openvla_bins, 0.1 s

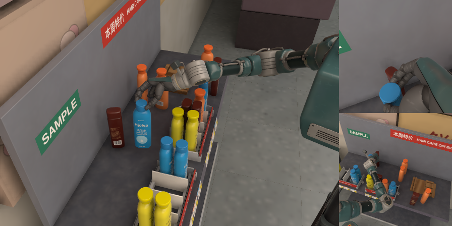R -94 -35 1123, -58 81 5, -66 -51 55, 34, tips 16 23 124, 23 73 126, 5 71 125, -10 43 56, -22 42 51. Base. Camera 975, 1 -76 -65

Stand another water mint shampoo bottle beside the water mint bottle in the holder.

128 128 128 128 128 128 51 128 128 128 128 128 128 128 128 128 128 128 128 128 128 128 134 109 128
